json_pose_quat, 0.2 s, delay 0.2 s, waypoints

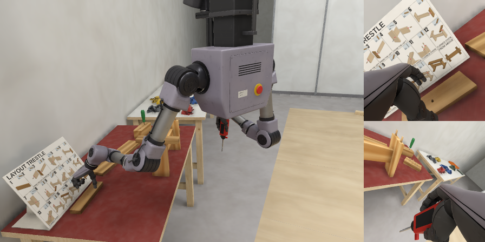R 380 -300 180, 0 0 -100, 97 -26 0, 31, tips -7 20 121, 22 62 123, 5 70 125, -14 78 122, -32 66 110. L 488 540 73, 0 0 -100, -70 -72 0, 76, tips 15 -1 125, 25 -92 125, 5 -92 125, -11 -40 66, -27 -38 59. Base. Camera -718 750 801, 78 -53 -34, -58 -81 -6
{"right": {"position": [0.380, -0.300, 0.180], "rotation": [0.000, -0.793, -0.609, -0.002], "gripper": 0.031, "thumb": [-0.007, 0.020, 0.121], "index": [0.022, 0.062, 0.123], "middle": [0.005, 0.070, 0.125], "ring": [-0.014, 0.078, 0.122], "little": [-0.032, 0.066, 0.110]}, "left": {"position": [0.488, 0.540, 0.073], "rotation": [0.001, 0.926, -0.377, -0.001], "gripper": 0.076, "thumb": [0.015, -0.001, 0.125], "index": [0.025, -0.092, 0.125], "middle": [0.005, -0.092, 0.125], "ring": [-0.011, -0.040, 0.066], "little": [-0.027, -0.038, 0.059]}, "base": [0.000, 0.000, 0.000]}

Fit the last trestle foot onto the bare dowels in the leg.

{"right": {"position": [0.381, -0.300, 0.182], "rotation": [0.000, -0.793, -0.609, -0.001], "gripper": 0.016, "thumb": [0.012, 0.067, 0.104], "index": [0.020, 0.040, 0.112], "middle": [0.005, 0.054, 0.118], "ring": [-0.011, 0.071, 0.121], "little": [-0.027, 0.066, 0.110]}, "left": {"position": [0.488, 0.540, 0.043], "rotation": [0.000, 0.924, -0.382, -0.002], "gripper": 0.049, "thumb": [0.016, -0.024, 0.124], "index": [0.024, -0.080, 0.125], "middle": [0.005, -0.081, 0.124], "ring": [-0.011, -0.040, 0.063], "little": [-0.027, -0.038, 0.057]}}
